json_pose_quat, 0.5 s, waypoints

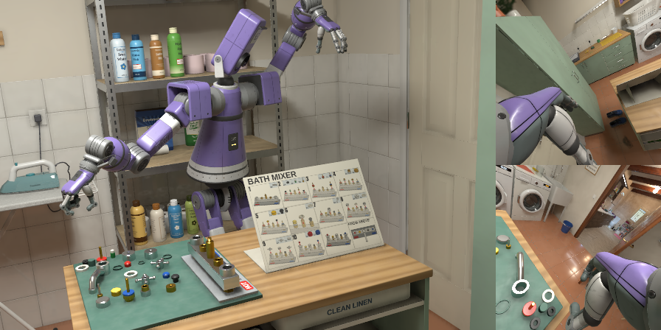R 232 -765 183, 0 0 -100, 10 -100 0, 28, tips 16 16 108, 16 74 108, 6 44 74, -10 40 66. L 348 279 616, 0 0 -100, -100 0 0, 96, tips 15 12 123, 21 -106 124, 4 -106 125, -13 -107 122. Base. Camera 1831 -1331 704, -76 60 -24, 63 78 -7
{"right": {"position": [0.232, -0.765, 0.183], "rotation": [0.001, 0.999, 0.050, -0.001], "gripper": 0.028, "thumb": [0.016, 0.016, 0.108], "index": [0.016, 0.074, 0.108], "middle": [0.006, 0.044, 0.074], "ring": [-0.010, 0.040, 0.066]}, "left": {"position": [0.348, 0.279, 0.616], "rotation": [0.000, 0.707, -0.707, 0.000], "gripper": 0.096, "thumb": [0.015, 0.012, 0.123], "index": [0.021, -0.106, 0.124], "middle": [0.004, -0.106, 0.125], "ring": [-0.013, -0.107, 0.122]}, "base": [0.000, 0.000, 0.000]}

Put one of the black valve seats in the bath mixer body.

{"right": {"position": [0.232, -0.765, 0.076], "rotation": [0.002, 0.999, 0.049, 0.000], "gripper": 0.019, "thumb": [0.017, 0.023, 0.106], "index": [0.017, 0.070, 0.108], "middle": [0.006, 0.043, 0.075]}}
